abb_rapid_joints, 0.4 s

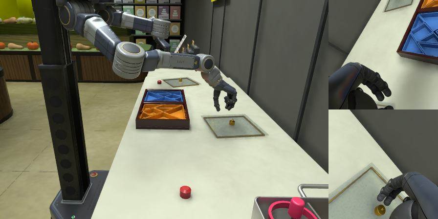R joints 35 64 -84 61 61 -43 7, 660 -168 84, 4 2 -100, 93 37 4, 32, tips 15 25 124, 23 71 125, 6 72 125, -10 41 66, -21 39 59. L joints -4 79 90 104 -55 -115 -129, 373 395 197, -7 5 -100, -82 57 9, 14, tips 15 -32 125, 24 -61 125, 6 -61 125, -10 -41 66, -21 -39 60. Torso joints 631. Base. Camera 426 -1132 445, -2 93 -36, 100 3 1
T_ROB_R: MoveAbsJ [34.5,64.3,-84.4,60.9,60.6,-42.9,7.0], vmax, fine, tool0;
T_ROB_R: g_MoveTo 31.6;
T_ROB_R: Set_thumb [15.3,24.8,124.1];
T_ROB_R: Set_index [23.4,71.1,125.3];
T_ROB_R: Set_middle [6.3,71.7,125.0];
T_ROB_R: Set_ring [-10.1,40.6,65.5];
T_ROB_R: Set_little [-21.5,39.3,58.8];
T_ROB_L: MoveAbsJ [-3.8,79.0,89.5,104.4,-54.7,-115.0,-129.2], vmax, fine, tool0;
T_ROB_L: g_MoveTo 13.9;
T_ROB_L: Set_thumb [15.2,-32.2,124.6];
T_ROB_L: Set_index [23.6,-60.7,125.2];
T_ROB_L: Set_middle [6.2,-61.5,125.1];
T_ROB_L: Set_ring [-9.8,-40.6,65.9];
T_ROB_L: Set_little [-21.5,-38.6,59.9];
Set_torso [631.1];
Set_base [0.0,0.0,0.0];

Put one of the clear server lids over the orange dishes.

T_ROB_R: MoveAbsJ [27.3,64.5,-82.2,50.8,50.2,-41.7,23.3], vmax, fine, tool0;
T_ROB_R: g_MoveTo 36.0;
T_ROB_R: Set_thumb [15.4,21.4,124.2];
T_ROB_R: Set_index [24.3,72.5,125.3];
T_ROB_R: Set_middle [6.3,72.5,125.2];
T_ROB_R: Set_ring [-10.2,40.8,66.1];
T_ROB_R: Set_little [-21.2,39.3,58.9];
T_ROB_L: MoveAbsJ [-3.7,78.9,89.5,104.5,-54.8,-115.1,-129.3], vmax, fine, tool0;
T_ROB_L: g_MoveTo 14.4;
T_ROB_L: Set_index [23.6,-60.8,125.2];
T_ROB_L: Set_ring [-9.9,-40.8,65.1];
T_ROB_L: Set_little [-21.3,-38.6,60.0];
Set_base [0.0,0.2,0.0];
